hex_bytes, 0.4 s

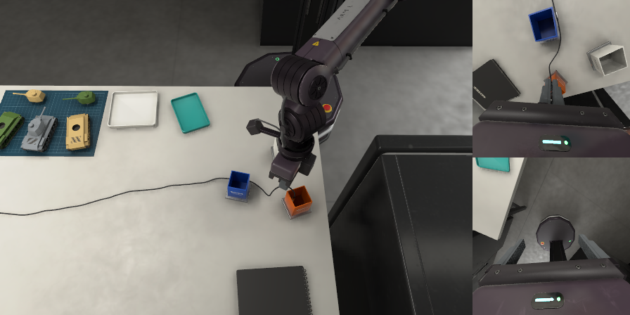R -43 583 912, 0 100 0, -57 0 82, 110. L 109 745 354, -4 99 -13, 49 13 86, 2. Camera 845, 0 87 49, 100 0 0

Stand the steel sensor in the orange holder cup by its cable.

8008008008008008000007FF804801800800800B1B
